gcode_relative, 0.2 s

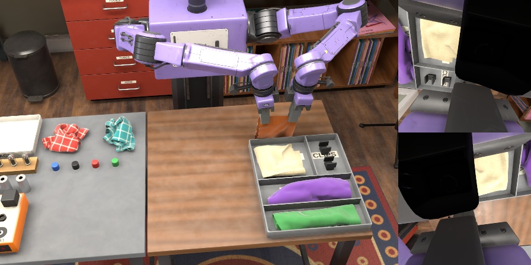R 412 185 125, 0 12 -99, 100 1 0, 4. L 413 276 123, 0 -12 -99, -100 0 0, 4. Base. Camera 1461 -80 1177, -69 4 -72, 8 100 -2

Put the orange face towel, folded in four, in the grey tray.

T1 G91 G1 X13.1 Y-0.2 Z-4.3 A0.6 B-0.3 C-0.1 S3.8
T2 G91 G1 X13.1 Y-0.8 Z-4.1 A0.0 B0.0 C0.0 S3.7
